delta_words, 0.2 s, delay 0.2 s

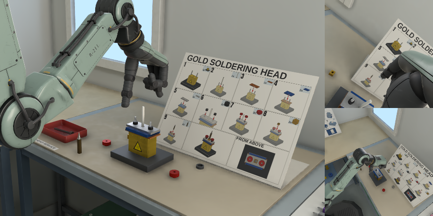R -37 317 1045, 1 100 -1, 65 0 76, 81, tips 19 -13 147, 20 121 150, 8 53 95, -13 49 79. Camera 1360, 1 32 95, 100 -4 0

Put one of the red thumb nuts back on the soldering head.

R left 1 up 1 close 2t500504500i499500499m501499494r500500500
